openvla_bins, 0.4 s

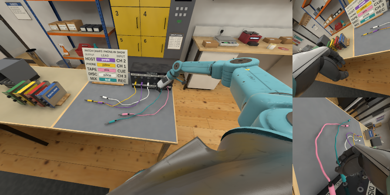R 117 -60 752, 3 37 93, -93 34 -10, 7, tips 15 36 125, 24 59 126, 6 57 126. L -533 160 295, 0 67 75, 47 66 -59, 24, tips 15 -28 124, 24 -67 126, 7 -66 125. Base. Head -28 48. Camera 1449, 0 -66 -75

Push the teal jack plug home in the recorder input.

128 128 128 128 128 128 0 128 133 128 128 121 127 128 128 128 128 128 128 128 128 128 64 128 128 128 128 128 128 128 128 128 128 128 128 128 128
